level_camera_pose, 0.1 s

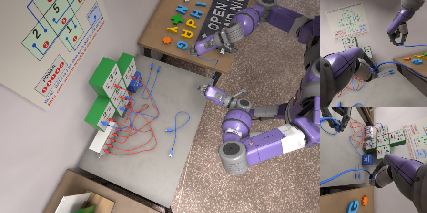R 171 839 629, -37 80 47, -82 -5 -56, 1, tips 14 36 124, 16 60 125, 6 45 62, -10 43 55. L 215 909 449, -44 71 56, 78 61 -16, 0, tips 13 -36 124, 19 -57 126, 7 -45 63, -10 -43 55. Base. Camera 1094, -1 93 36, 100 1 0
R543710407463580547418495444001t500500500i500500500m500500500r500500500 L554727362456571556578561484000t500500500i500500500m500500500r500500500 B500500500

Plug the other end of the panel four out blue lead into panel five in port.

R544709406460580544421494439000t503521492i504480492 L554724363460562567572567480000t508478492i501523490
